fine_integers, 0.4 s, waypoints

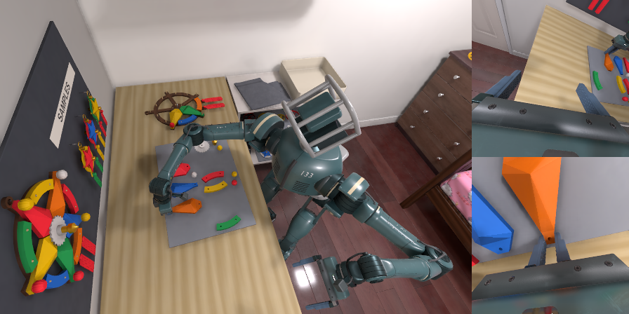R 554 -287 20, 0 0 -100, 47 88 0, 18. L 413 294 213, 63 -45 -64, -49 -86 13, 110. Base. Camera 699 227 1077, -43 -41 -81, -73 68 5
55416,-28663,2002,-7668,-30430,-11,1802,41295,29388,21327,25175,-5846,11189,11000,0,0,0

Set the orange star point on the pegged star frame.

55484,-28587,8549,-7653,-30409,-29,1267,41319,29376,21326,25177,-5848,11184,11000,-7,5,0
